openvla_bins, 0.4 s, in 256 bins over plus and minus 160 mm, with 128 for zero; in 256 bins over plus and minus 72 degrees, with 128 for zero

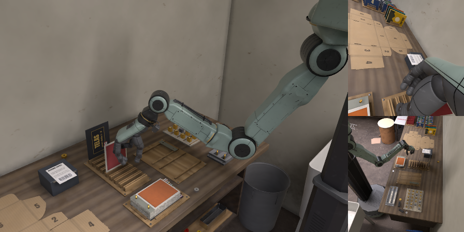R -169 166 1213, 3 90 44, -100 3 0, 28, tips 19 32 149, 31 81 150, 8 78 150, -13 48 80. Base. Camera 899, 3 -88 -48

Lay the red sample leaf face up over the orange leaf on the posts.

114 103 141 127 143 138 21 128 133 128 128 122 128 128 124 128 128 128 128 128 128 128
